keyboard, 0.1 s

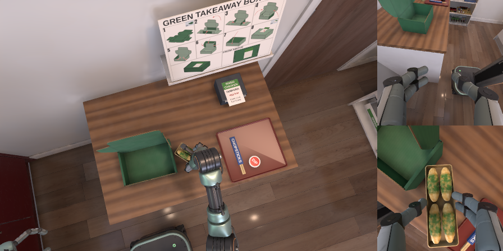R 17 1029 86, -18 98 12, 55 0 84, 50, tips 0 -34 146, 12 31 146, -12 36 147. L -538 994 -230, 69 69 24, 35 -3 -93, 46, tips 0 32 146, 12 -31 147, -12 -31 147. Base. Camera 1147, 0 98 21, 100 0 0

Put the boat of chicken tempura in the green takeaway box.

R> a8 f1 s15 q4 x15 L> x1
